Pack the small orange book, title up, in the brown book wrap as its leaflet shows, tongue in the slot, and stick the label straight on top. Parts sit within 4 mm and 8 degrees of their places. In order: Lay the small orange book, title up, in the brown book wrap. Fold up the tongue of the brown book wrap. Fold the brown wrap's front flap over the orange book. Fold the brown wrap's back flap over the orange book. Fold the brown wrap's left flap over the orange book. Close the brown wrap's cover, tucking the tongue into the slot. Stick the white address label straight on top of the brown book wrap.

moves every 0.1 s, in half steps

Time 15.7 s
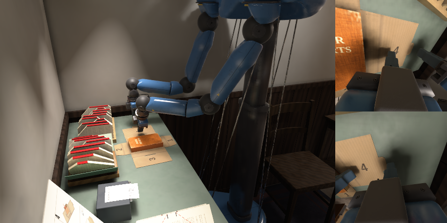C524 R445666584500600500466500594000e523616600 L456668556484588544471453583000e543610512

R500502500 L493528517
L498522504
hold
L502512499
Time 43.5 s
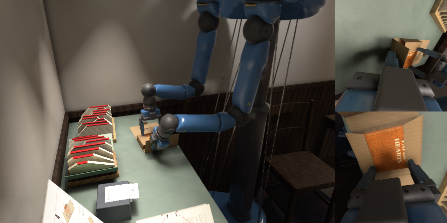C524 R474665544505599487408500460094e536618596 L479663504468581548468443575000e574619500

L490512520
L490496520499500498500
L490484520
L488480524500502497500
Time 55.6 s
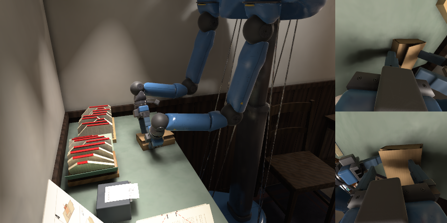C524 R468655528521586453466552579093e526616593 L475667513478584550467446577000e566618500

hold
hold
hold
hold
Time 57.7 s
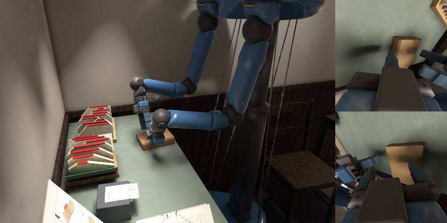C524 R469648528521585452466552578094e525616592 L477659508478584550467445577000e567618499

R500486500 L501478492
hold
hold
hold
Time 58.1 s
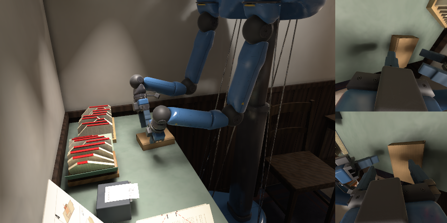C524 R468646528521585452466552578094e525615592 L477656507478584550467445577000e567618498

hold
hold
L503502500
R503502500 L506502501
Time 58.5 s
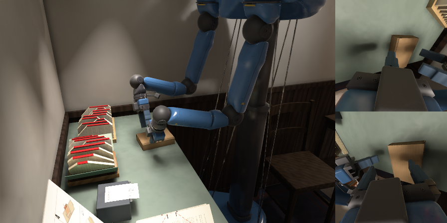C524 R469646528521585452466552578094e525615592 L477656507478584550467445577000e567618499

hold
hold
R500500500 L500502500500498500538
R497496502500500503500 L500500490501494502500
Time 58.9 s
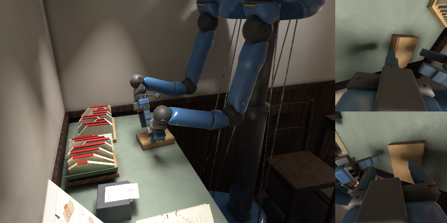C524 R469646528521585452466552578094e525616592 L478656507478584550467445577000e568618499

R492490506497500507500 L499500478502490503500
R490488507497500507500 L499500471502488503500
R487484507497500507500 L498500467501484504500
R483480507495500511500 L499498454503478508500
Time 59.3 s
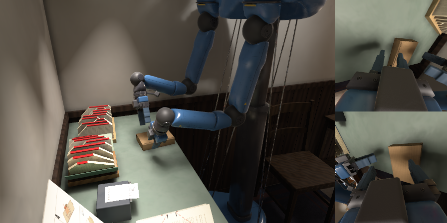C524 R467642529517585451464552577094e525616593 L477655501471582549461443572038e570619498

R481474511495500514500 L499498441504472509500
R478470514496500515500 L496496434505468511500
R475466516496500518500 L497496428505466511500
R473462514494500519500 L498496425505464511500
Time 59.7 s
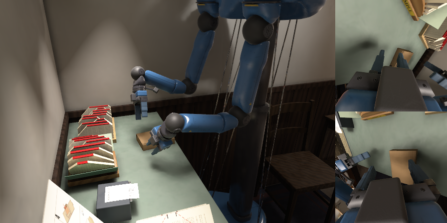C524 R462636532508585448459551576094e525616594 L477654489456578544451438561038e575619498

R472462515494500519500 L496496426505464511500
R470462517494500519500 L497496428505466511500
R470462517494500519500 L498496425505466511500
R472462515492500520500 L498496425505466511500
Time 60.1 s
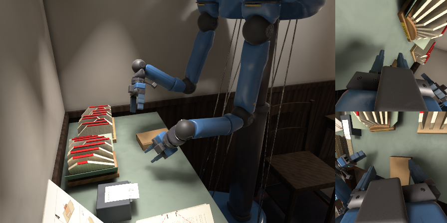C524 R455626536495582443450547573094e524616595 L477653470437571532442430541038e578620499

R472462515492500520500 L498496425505466511500
R473462517494500519500 L499494424504464509500
R473460517494500519500 L502496424504464509500
R472460515494500519500 L501496426505466511500
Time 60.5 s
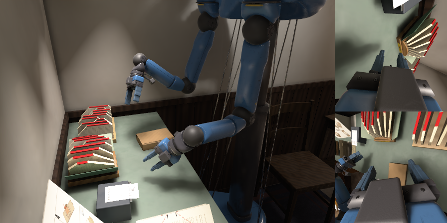C524 R449617539482577439443543570094e523615596 L477651453425565516439424522038e579620498

R473460514494500519500 L499496424505466511500
R475462516494500519500 L499494424505464511500
R476466515495500516500 L502496424505466511500
R479470512495500514500 L501496430503468510500
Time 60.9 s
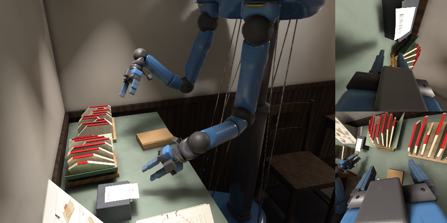C524 R443608543472571436438538569094e521615597 L477650436418558498442418503038e579620497

R481476511497500512500 L501496440503472508500
R486482508497500510500 L503498456502480506500
R491486504497500507500 L502500472501486504500
R494488505497500507500 L501500477502488503500
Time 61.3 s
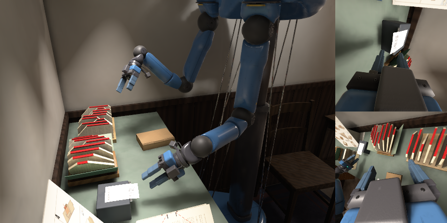C524 R440603544467567434435535568094e520614598 L477649426417554485447416492038e578619496

R494490505 L502500479502490503500
R495496504500502503500 L501500487
hold
L500502500
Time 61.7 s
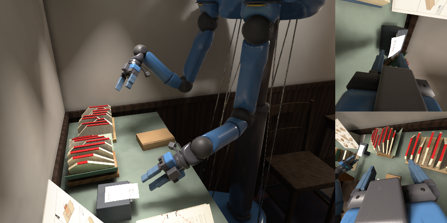C524 R439602545465566434435533568094e519614598 L477648423417553482449415489038e577619495

hold
L500504500
L490508497
L479510495
L475512496
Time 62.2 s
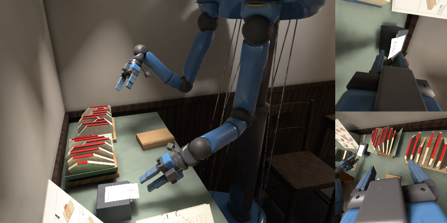C524 R439602545465566434435533568094e520614598 L475649422417553482449415489038e576619494

L475514496
L476512495
L478510494498498501500
L478512496
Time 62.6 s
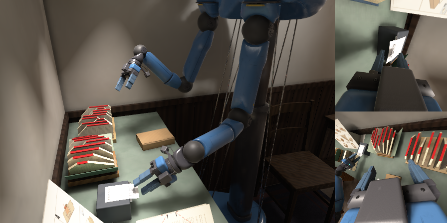C524 R439602545465566434435533568094e520614598 L470652421417552482449415489038e573618491

L478512496
L488508497
hold
hold
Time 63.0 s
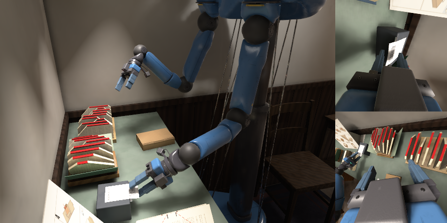C524 R439602545465566434435533568094e520614598 L467653421417552481449415489038e571618489

L500500500
L500500500500500500462
L500502500
hold
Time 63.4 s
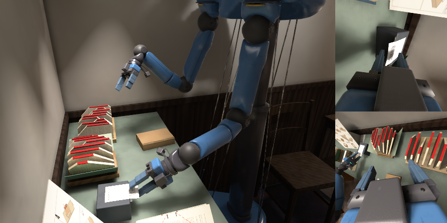C524 R439602545465566434435533568094e520614598 L467653421417552481449415489038e571618489

hold
hold
hold
hold
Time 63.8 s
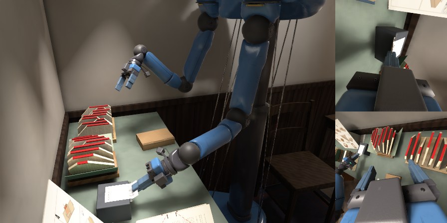C524 R439602545465566434435533568094e520614598 L467653421416552481450414489000e571618489

hold
L503506500
L500498500
L500490500
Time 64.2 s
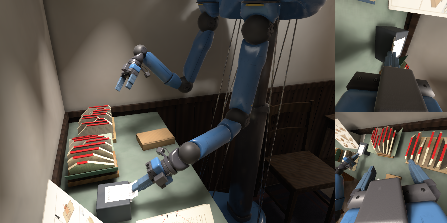C524 R438602545465566434435533568094e520614598 L467652421417552481449415489000e571618489

L496480498
L493476497
L490470497
L489466498
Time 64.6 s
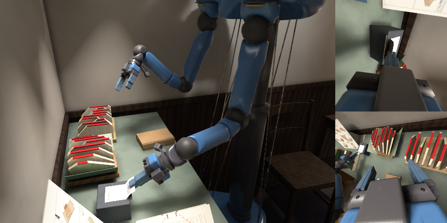C524 R438602545465566434435533568094e520614598 L464647420417553481449415489000e569618488

L489456498
L492456499
L488452497
L486450498
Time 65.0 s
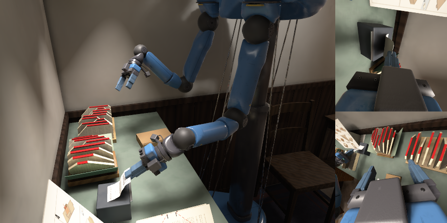C524 R439601545465566434435533568094e520614598 L462636419417552481449415489000e567617486

L489448498
L492444499
L496446501
L500458500
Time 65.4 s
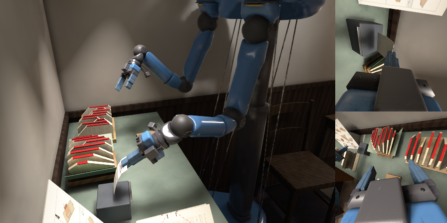C524 R438602545465566434435533568094e520614598 L460625419417552481449415489000e565616484

L500476500
hold
hold
hold
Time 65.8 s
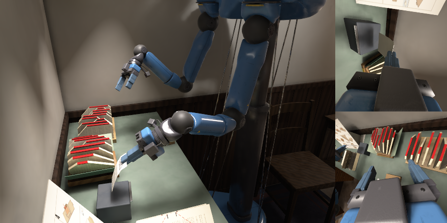C524 R439602545465566434435533568094e520614598 L460622419417552481449415489000e564615483

hold
hold
B493496500
B481491500
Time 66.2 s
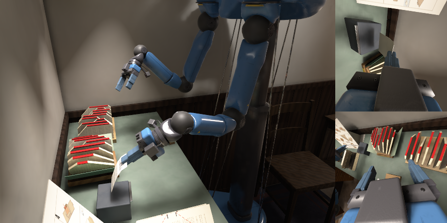C524 R439602546465566434435533568094e520614599 L461623420417553482449415489000e564615484

B469485500
B459481499
B453478499
B452478499
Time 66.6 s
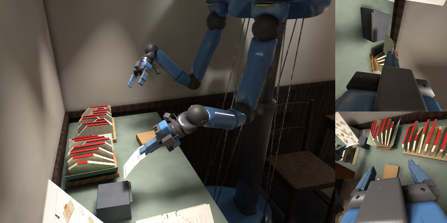C524 R455601561465566434435533568094e534614612 L476622435417552482449415489000e578615497

B456480499
B464483499
B475488500
B487494500
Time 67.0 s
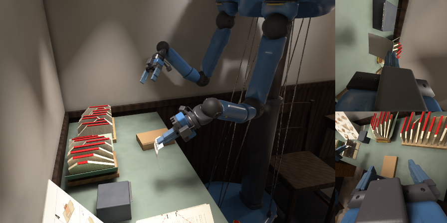C524 R468601573464566434435533568094e547614625 L489621447416552481449414489000e591616510

L493510493
hold
hold
hold
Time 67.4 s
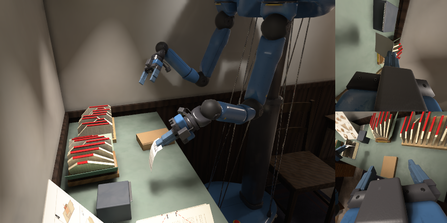C524 R466602571465566434435533568094e548614625 L487623446417552482449415489000e592616510

hold
hold
L501502519 B500500500
L496508532500498500500
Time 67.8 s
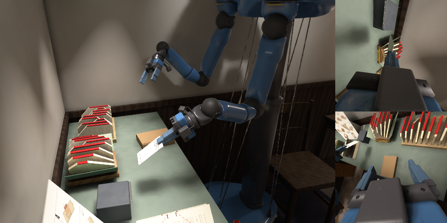C524 R467601573464566434435533568094e548614625 L488622449417552481449415489000e592616511

L491512546500496500500
L491512559500496500500
L491512580500496500500
L493512599500494500500
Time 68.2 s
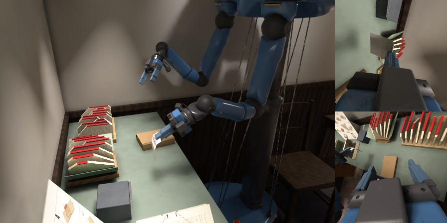C524 R466602572465566434435533568094e548614625 L485625461417552479449415488000e596618518

L492514605500494500500
L489516604500494500500
L489518604501494502500
L488518603501494502500
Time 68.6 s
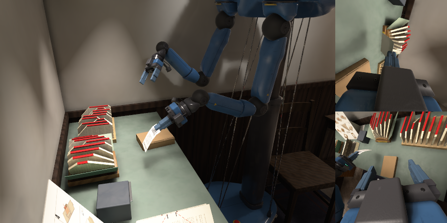C524 R467602572464566434435533568094e548614625 L483628487419552474450415485000e603619526

L488516603500494500500
L489516604500494500500
L490516606500494500500
L491516603500494500500
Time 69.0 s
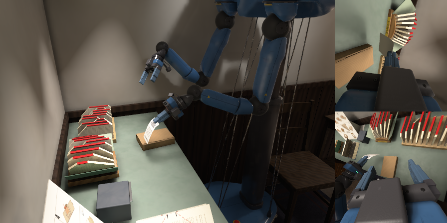C524 R467602572464566434435533568094e548614625 L480631511420552470451415483000e605620529

L490516599500494500500
L490516591502494499500
L491512576503496500500
L494510556501498502500
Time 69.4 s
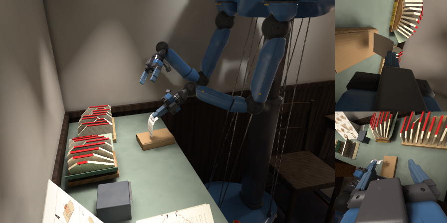C524 R466602572464566434435533568094e548614625 L478634529421552467452415480000e601619532

L495508541500498500500
L498506531
L500504517
L499502506
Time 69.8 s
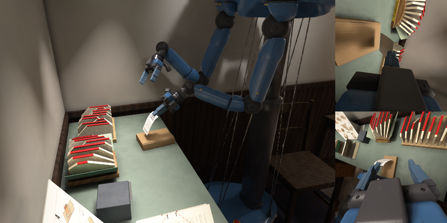C524 R467602572464566434435533568094e548614625 L477634535422552466452415480000e599619533

hold
hold
L492518496500498500500
L487534492
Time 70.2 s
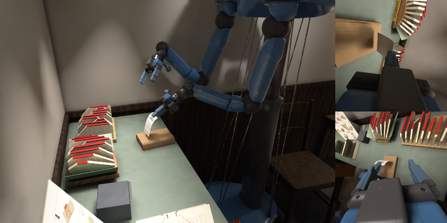C524 R467602572464566434435533568094e548614625 L476637534422552466452415479000e598619533

L493538493
L502536499502500499500
L516532505
L525526511
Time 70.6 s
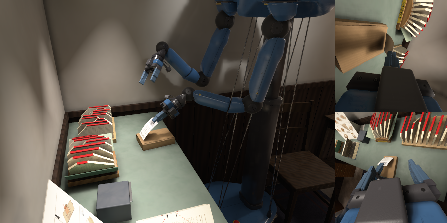C524 R466602572465566434435533568094e548614625 L477644534422553466452415479000e599619533

L525524511
L524524510
L521524509
L517522507
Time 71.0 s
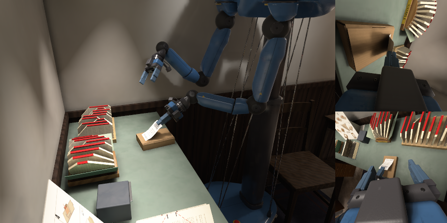C524 R467602572464566434435533568094e548614625 L483649537422553466452415479000e604620532

L509514506
hold
hold
hold
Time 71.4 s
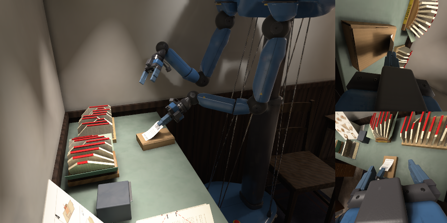C524 R467602572464566434435533568094e548614625 L483650537422553466452415479000e605620532

L506506501
L510508500
L510512503
L508516504
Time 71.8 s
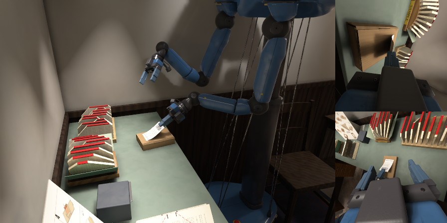C524 R467602572464566434435533568094e548614625 L485651538422553466452415479000e606620532

L508518504
L508520504
L508524504
L507524503
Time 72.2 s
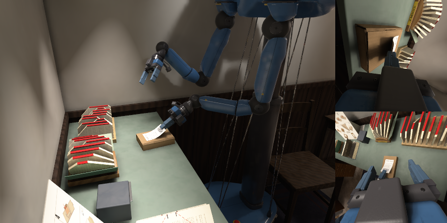C524 R467602572465566434435533568094e548614625 L487656538422553466452415479000e607620531

L506522501
L506520501
L503516500
L503510500
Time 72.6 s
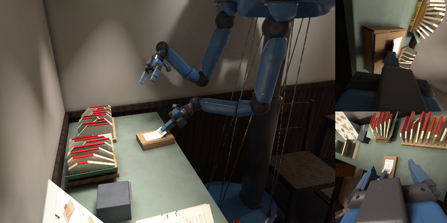C524 R467602572464566434435533568094e548614625 L487659539422553466452415479000e608620531

hold
L500504500
hold
hold
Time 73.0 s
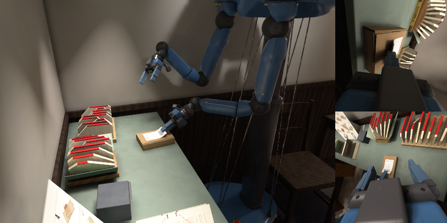C524 R467602572464566434435533568094e548614625 L487659539422553466452415479000e608620531

L500502500498500501512
hold
hold
hold
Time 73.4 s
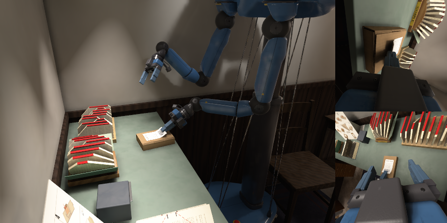C524 R467602572465566434435533568094e548614625 L487659539422552466452415479009e608620531

hold
hold
L503500500
L511496505
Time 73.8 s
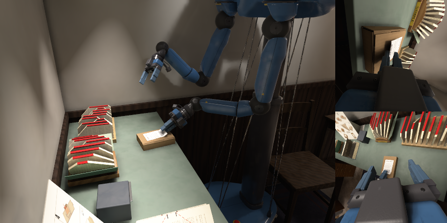C524 R467602572465566434435533568094e548614625 L488659539422552465452415479013e608620531

L521492509
L527490510
L527488510502500499500
L519492509506500491500
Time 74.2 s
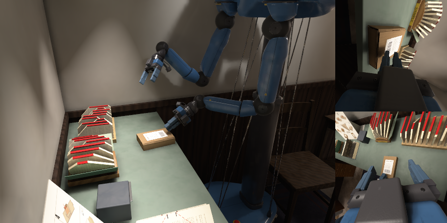C524 R467602572464566434435533568094e548614625 L494656541423554466451416479013e612620530

L508498504507500483500
L500502500510500476500
L494504499512500472500
L493502497512500469500
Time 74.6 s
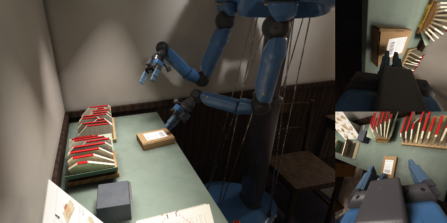C524 R467602572464566434435533568094e548614625 L493656541434570471436428472013e608620531

L494502499514500468500
L496504501514500468500
L493506500514500468500
L488508501514500468500
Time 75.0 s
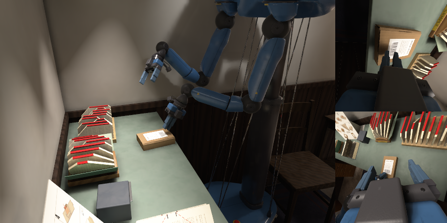C524 R467602572464566434435533568094e548614625 L492657541454586480421449466013e598619534

L485508503512500469500
L486510505512500469500
L486510505514498468500
L484510505514498468500
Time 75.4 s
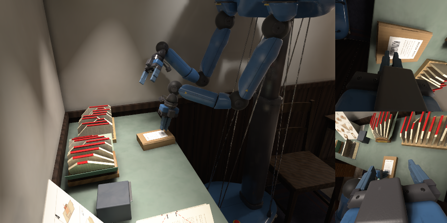C524 R467602572464566434435533568094e548614625 L489658542473596488412471462013e583615535

L484510505513500471500
L488508504512500472500
L490506503510500476500
L492504503507500483500
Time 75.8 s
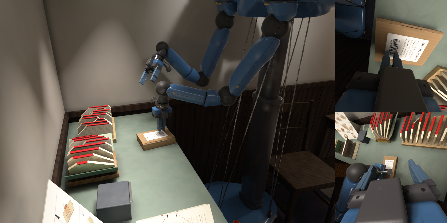C524 R466602572464566434435533568094e548614625 L486660543496600498409495460013e568609535

L494504502506500488500
hold
hold
L501502502500500500500
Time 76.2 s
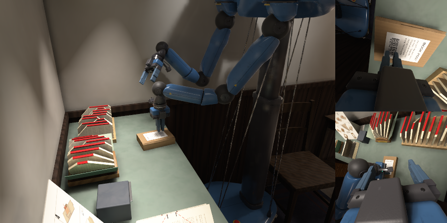C524 R467602572465566434435533568094e548614625 L485660543500600500408500460013e565607535

hold
L500502500
L500506500
L503514500
L506522501
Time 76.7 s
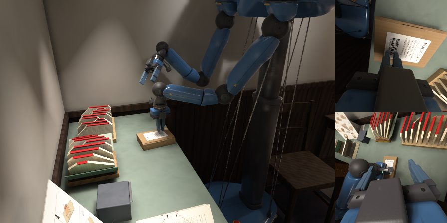C524 R467602572465566434435533568094e548614625 L485661543500600500408500460013e565607535

L506526501
L503520500
L503514500
L500500500500500497500
